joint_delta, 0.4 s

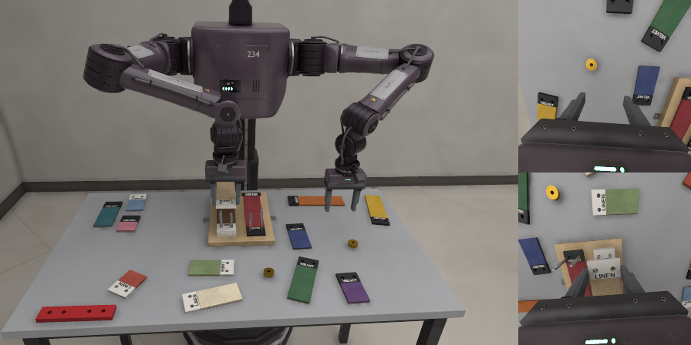R joints 96 21 -113 122 -70 -6 9, 323 -51 978, 0 0 -100, -2 -100 0, 57. L joints 100 73 -126 126 -67 -12 -41, 335 293 951, 1 0 -100, -1 -100 0, 70. Torso joints 840. Base. Camera 1238 -55 1553, -88 10 -47, 9 100 3

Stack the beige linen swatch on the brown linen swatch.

R490496494491506490495490 L500501500500500500499500 B500500500
